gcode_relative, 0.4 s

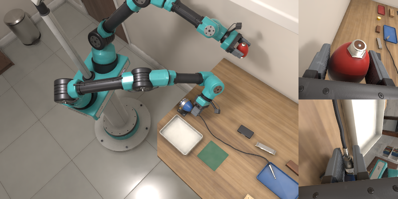R 730 -9 62, -30 -68 -66, -23 -62 75, 18. L 871 280 328, 92 -18 -35, -20 -98 -1, 60. Camera 952 -580 1396, -33 36 -87, 89 42 -16

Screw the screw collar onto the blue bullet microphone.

T1 G91 G1 X0.5 Y0.5 Z0.5 A0.6 B-0.1 C-0.2 S33.1
T2 G91 G1 X0.0 Y-0.2 Z0.0 A0.0 B0.0 C0.0 S50.3
